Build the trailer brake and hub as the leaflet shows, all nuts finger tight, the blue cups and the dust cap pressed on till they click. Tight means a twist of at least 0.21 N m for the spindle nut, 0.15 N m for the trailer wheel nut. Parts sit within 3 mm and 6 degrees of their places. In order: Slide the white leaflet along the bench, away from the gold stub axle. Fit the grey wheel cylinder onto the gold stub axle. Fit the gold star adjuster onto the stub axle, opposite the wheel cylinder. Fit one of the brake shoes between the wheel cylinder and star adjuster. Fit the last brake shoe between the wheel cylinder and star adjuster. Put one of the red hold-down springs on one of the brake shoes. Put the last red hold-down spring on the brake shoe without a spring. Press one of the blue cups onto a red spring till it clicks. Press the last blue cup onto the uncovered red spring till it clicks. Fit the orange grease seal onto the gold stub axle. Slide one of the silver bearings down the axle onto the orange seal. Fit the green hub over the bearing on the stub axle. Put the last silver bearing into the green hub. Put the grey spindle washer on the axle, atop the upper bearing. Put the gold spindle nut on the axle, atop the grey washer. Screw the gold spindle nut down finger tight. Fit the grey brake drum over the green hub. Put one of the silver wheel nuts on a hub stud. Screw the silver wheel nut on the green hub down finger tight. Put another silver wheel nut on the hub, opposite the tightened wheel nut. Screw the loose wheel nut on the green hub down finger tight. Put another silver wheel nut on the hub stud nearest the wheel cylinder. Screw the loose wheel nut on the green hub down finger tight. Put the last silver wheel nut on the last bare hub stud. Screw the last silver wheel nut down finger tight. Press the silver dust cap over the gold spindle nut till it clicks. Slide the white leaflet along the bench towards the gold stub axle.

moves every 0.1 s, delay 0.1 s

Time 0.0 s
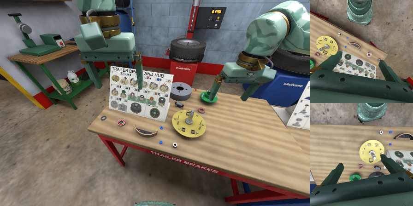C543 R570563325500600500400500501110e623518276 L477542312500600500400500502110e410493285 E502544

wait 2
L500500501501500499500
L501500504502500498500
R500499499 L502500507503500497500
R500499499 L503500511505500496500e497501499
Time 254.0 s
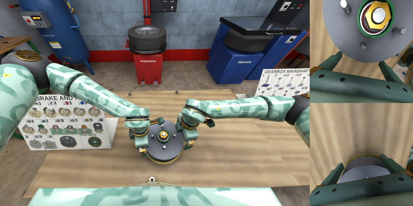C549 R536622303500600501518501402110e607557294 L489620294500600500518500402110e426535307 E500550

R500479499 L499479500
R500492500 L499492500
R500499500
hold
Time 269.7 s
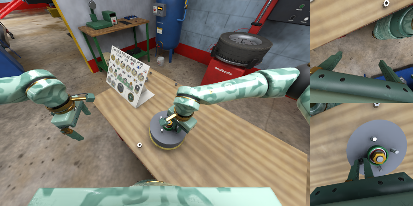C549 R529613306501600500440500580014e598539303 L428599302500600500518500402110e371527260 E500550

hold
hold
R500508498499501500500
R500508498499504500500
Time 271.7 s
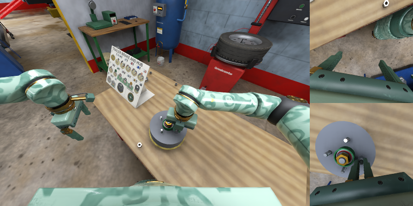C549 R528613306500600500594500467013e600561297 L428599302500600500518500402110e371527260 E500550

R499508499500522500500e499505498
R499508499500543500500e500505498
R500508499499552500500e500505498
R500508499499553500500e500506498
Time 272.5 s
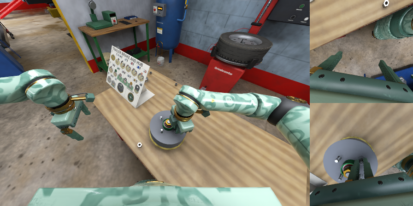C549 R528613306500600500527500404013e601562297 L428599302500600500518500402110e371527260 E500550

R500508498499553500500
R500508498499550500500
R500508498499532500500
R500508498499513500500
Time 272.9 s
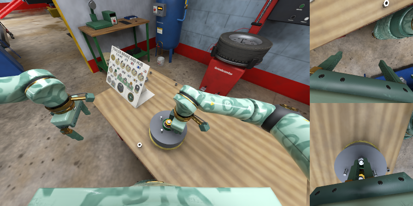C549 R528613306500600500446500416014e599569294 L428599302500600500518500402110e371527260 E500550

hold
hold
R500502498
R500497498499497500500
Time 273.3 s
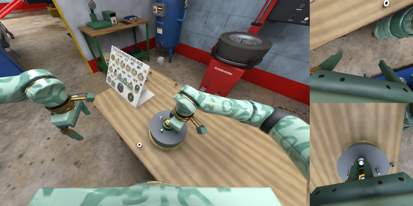C549 R528613306500600500437500422014e599570294 L428599302500600500518500402110e371527260 E500550

R500496498500477500500
R500496499500454500500
R500499500500443500500
R500500501500441500500
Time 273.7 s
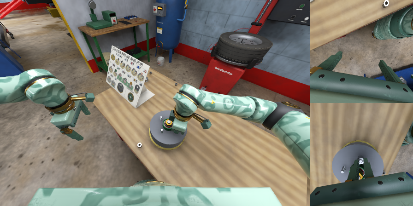C549 R528612305500600500477500403014e600566295 L428599302500600500518500402110e371527260 E500550

R500500500500441501500
R501499500499441501500
R501499500500441500500
R500499500500441500500
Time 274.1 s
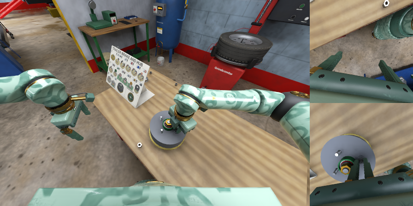C549 R528612305500600500559500419014e601558298 L428599302500600500518500402110e371527260 E500550

R499500499500441500500
R500500500500441500500
R500499500500441500500
R500499500500441501500
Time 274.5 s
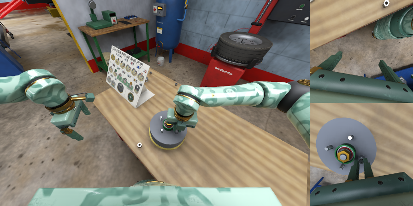C549 R528612305500600500600500493014e600550300 L428599302500600500518500402110e371527260 E500550

R500499500499440501500
R500500500500440500500
R500500499500441500500
R500499499500441500500
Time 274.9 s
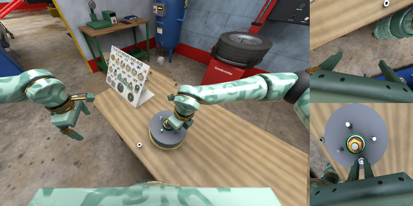C549 R528612305500600500576500565014e599542302 L428599302500600500518500402110e371527260 E500550

R500499500500441500500
R500500500500441500500
R500500499499441501500
R500499499499441501500
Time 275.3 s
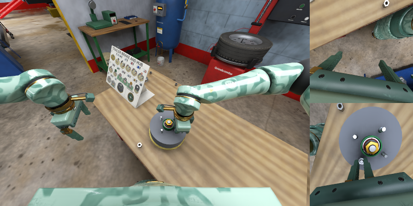C549 R528612305500600500489500599014e597535303 L428599302500600500518500402110e371527260 E500550

R500499499500441500500
R500499500500441500500
R500500500500441500500
R500500500500440501500
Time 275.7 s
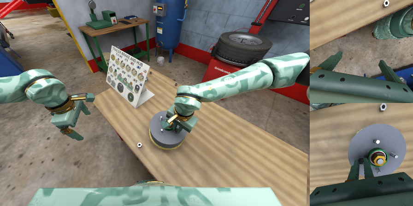C549 R528612305500600500417500556014e595528304 L428599302500600500518500402110e371527260 E500550

R500499499500440501500
R500499499500441500500
R500500499500441500500
R500500500500441500500
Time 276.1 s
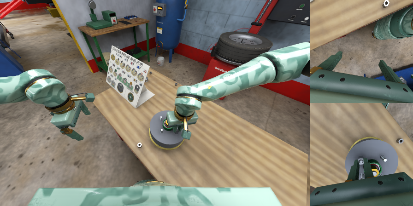C549 R528612305500600500404500472014e592522304 L428599302500600500518500402110e371527260 E500550

R501499500500441500500
R501500500500445500500
R500506500500465500500
R500511499500490500500
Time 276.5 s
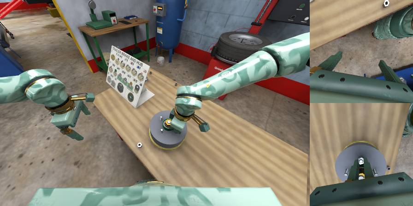C549 R529612305500600500454500411014e589517304 L428599302500600500518500402110e371527260 E500550

R500508499500522500500
R500508499500547500500
R500508499499558500500
R500508499499560500500
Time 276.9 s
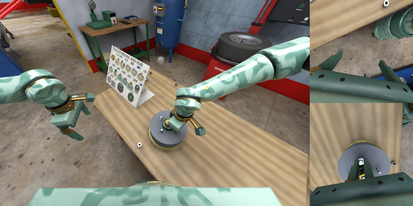C549 R528613305500600501424501435014e589519305 L428599302500600500518500402110e371527260 E500550

R500508499499561500500
R500508499499561501500
R500508498499561501500
R500508498499561501500
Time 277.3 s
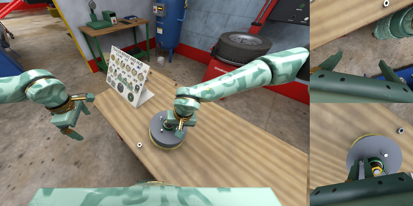C549 R528613306501600501401500516014e592525305 L428599302500600500518500402110e371527260 E500550

R500508498499561501500
R500508498500561501500
R500508498500561500500
R499508498499561500500
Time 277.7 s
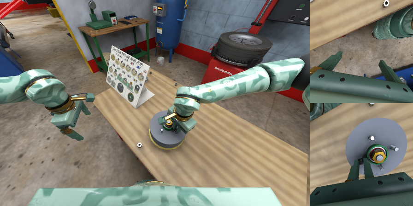C549 R528613306501600501449499586014e596532304 L428599302500600500518500402110e371527260 E500550

R499508498499561501500
R499508498500560501500
R499508498500560501500
R499508498500561500500
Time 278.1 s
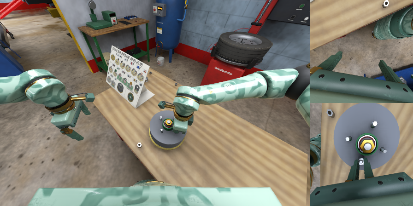C549 R528613306501600500533500594014e598539303 L428599302500600500518500402110e371527260 E500550

R499508498500561500500
R499508498500561500500
R499508499500561501500
R499508499500561500500
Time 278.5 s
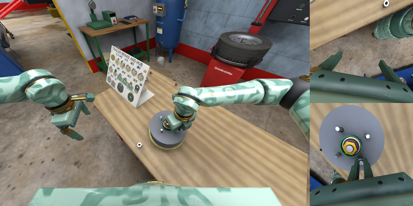C549 R528613306500600500589499545013e600547301 L428599302500600500518500402110e371527260 E500550

R499508499499561500500
R499508499499560500500
R499508499500560500500
R499508499500561500500
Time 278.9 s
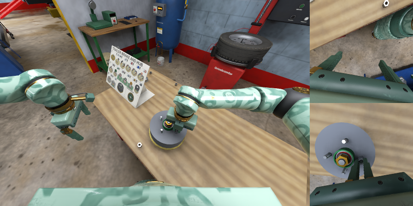C549 R528613306500600500587500451013e601555299 L428599302500600500518500402110e371527260 E500550

R499508499499561500500
R499508499499561500500e499516494
R499508499500561500500e499515494
R499508499500561500500
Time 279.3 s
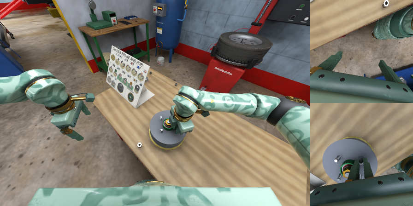C549 R528613305500600501518501402013e600562297 L428599302500600500518500402110e371527260 E500550

R500508499499561500500
R500508499499557501500
R500508499500537500500
hold
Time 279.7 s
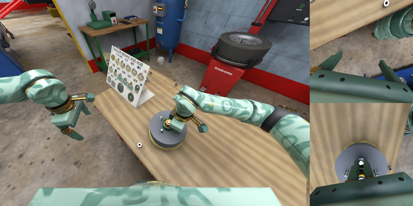C549 R528613305500600500447500415014e599569294 L428599302500600500518500402110e372527260 E500550

R500508499499503500500
hold
R500507499
R500501499
R500495498500497500500
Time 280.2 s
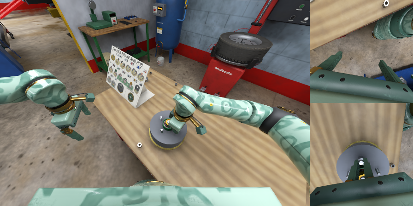C549 R528613306500600500437500422014e599570294 L428599302500600500518500402110e371527260 E500550

R500494499500477500500
R501496499500455500500
R501499500500443501500
R500500500499441501500
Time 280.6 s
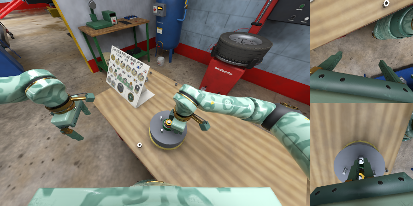C549 R528612305500600500466500406014e600566295 L428599302500600500518500402110e371527260 E500550

R500499500500441500500
R500499500500441500500
R500499500500441500500
R500500500500441500500
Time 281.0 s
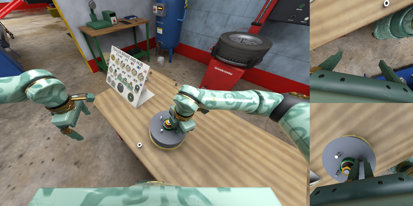C549 R528612305500600500550500414014e601558298 L428599302500600500518500402110e371527260 E500550

R500500500500441501500
R500499500500441501500
R500499500500441500500
R500500500500441500500
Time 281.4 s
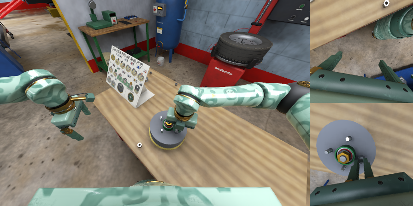C549 R528612305500600500596500472014e601550300 L428599302500600500518500402110e371527260 E500550

R500500500500441500500
R500499499500441500500
R500499499500440500500
R500499500499440500500
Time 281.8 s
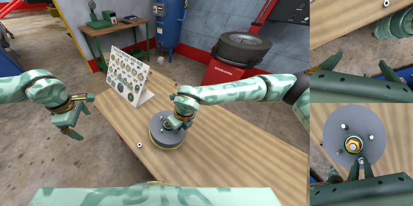C549 R528612305500600500583500555014e599542302 L428599302500600500518500402110e371527260 E500550

R500500500499441500500
R500500500500441501500
R500499499500441501500
R500499499500441500500
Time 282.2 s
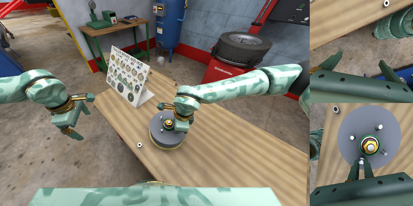C549 R528612305500600500500500600014e597535303 L428599302500600500518500402110e372527260 E500550

R500500499500441500500
R500500500500441500500
R500499499500441500500
R500499499499440500500
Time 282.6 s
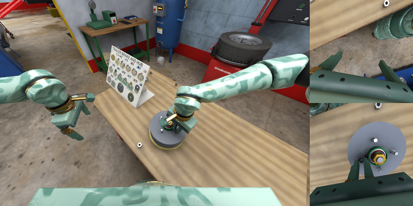C549 R528612305500600500424500564014e595528304 L428599302500600500518500402110e372527260 E500550

R500499500499440500500
R500500500500441501500
R501500500500441501500
R501499500500441500500
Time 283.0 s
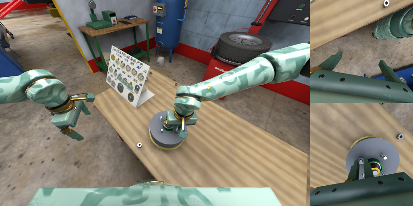C549 R528612305500600500402500482014e592522304 L428599302500600500518500402110e372527260 E500550

R500499500500441500500
R500501499500445500500
R500507499500465500500
R500512499500490500500
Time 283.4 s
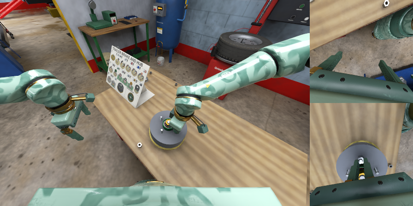C549 R529612305500600500448500415014e589517304 L428599302500600500518500402110e372527260 E500550

R500510500500522500500
R501508499500547500500
R501508499499558500500
R501508499499561500500
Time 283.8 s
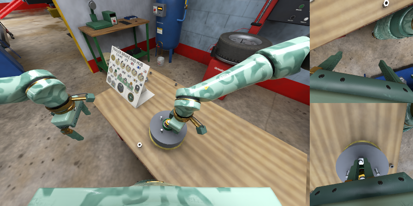C549 R528614306500600501431501427015e589519305 L428599302500600500518500402110e372527260 E500550

R501508498499561500500
R501508498499561500500
R500508498499561501500
R500508498499561501500
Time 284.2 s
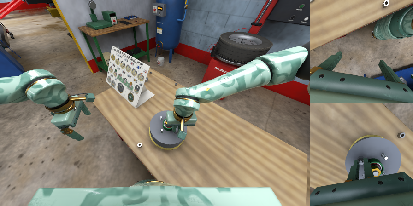C549 R528614306501600501400501506015e592525305 L428599302500600500518500402110e372527260 E500550

R500508498499561501500
R500508498499561500500
R500508498499560500500
R500508498500560501500
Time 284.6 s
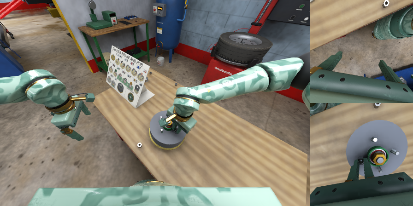C549 R528614306500600500432500573015e595532304 L428599302500600500518500402110e371527260 E500550

R500508497500561501500
R499508498500561500500
R499508498499561500500
R499508498500561501500
